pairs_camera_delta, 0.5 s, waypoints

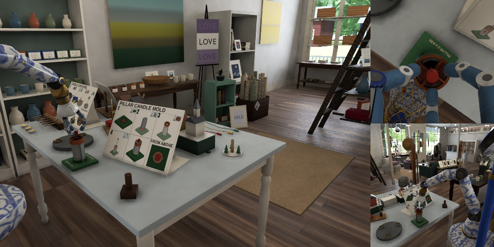R -517 30 1262, 11 84 53, 81 23 -54, 37, tips 0 -27 146, 23 13 146, -23 13 146. Base. Camera 586, -1 -95 -31

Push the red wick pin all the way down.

position x=+0 y=+10 z=+2 rotation rx=+0.1 ry=+0.0 rz=+0.0 grip=-8 thumb thumb_x=+0 thumb_y=+5 thumb_z=+1 index index_x=-5 index_y=-2 index_z=+1 middle middle_x=+5 middle_y=-3 middle_z=+0 | base forward=+0 left=+0 turn_left=+0.0
